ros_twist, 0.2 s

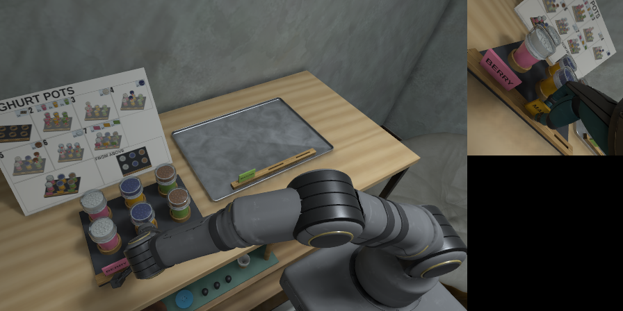R 377 411 42, 1 -15 -99, 100 -7 2, 0, tips 12 30 104, 18 41 105, 3 44 105. Base. Camera 6 435 738, 58 -36 -73, -48 -88 5

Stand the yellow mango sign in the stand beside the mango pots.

twist: {linear: {x: 0.000, y: -0.009, z: -0.022}, angular: {x: 0.08, y: -0.03, z: 0.00}}
gripper: {position: 0.000}
thumb: {thumb_x: 0.000, thumb_y: 0.000, thumb_z: 0.000}
index: {index_x: 0.000, index_y: 0.000, index_z: 0.000}
middle: {middle_x: 0.000, middle_y: 0.000, middle_z: 0.000}
cmd_vel: {linear: {x: 0.000, y: 0.000}, angular: {z: 0.00}}
